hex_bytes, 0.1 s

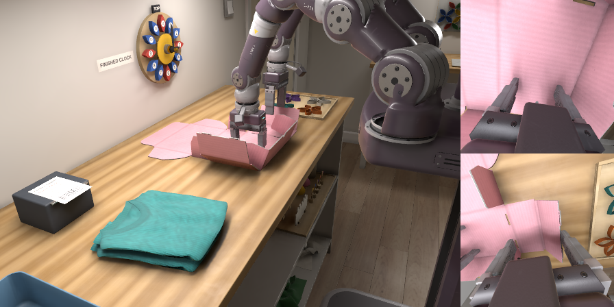R 141 415 1217, -4 100 -5, 46 6 88, 94. L 40 477 1018, 2 100 5, 89 0 -46, 75. Base. Camera 492, -1 43 90, 100 3 0

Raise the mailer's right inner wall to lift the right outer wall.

7F58E481B87A8537DF011800800800800800800332800800800
